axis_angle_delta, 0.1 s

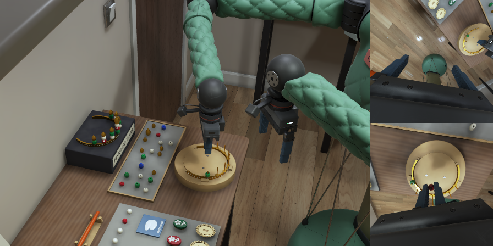R 680 -50 907, 0 0 -100, -23 -97 0, 15. L 608 206 1120, 0 0 -100, 0 -100 0, 110. Base. Camera 1145 1067 1948, -26 -74 -62, -95 31 3

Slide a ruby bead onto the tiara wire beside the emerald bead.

right position: -1.0 4.4 0.1; rotation: 0.96 0.26 -0.06 0.1; gripper: 1.0
left position: 0.0 0.1 0.0; rotation: -0.99 -0.16 0.05 0.1
base: 0.0 0.0 0.0
